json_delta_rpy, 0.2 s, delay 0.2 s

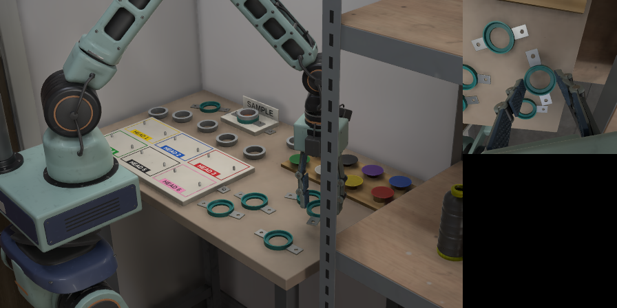R 411 -296 66, 1 -1 -100, 43 -90 1, 59. Base. Camera -537 -1224 876, 54 70 -47, 77 -63 -5

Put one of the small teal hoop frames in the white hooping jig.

{"arm": {"position": {"x": -0.8, "y": 48.3, "z": 1.0}, "rotation": {"roll": 0.1, "pitch": -0.1, "yaw": 5.2}, "grip": 0.39}}
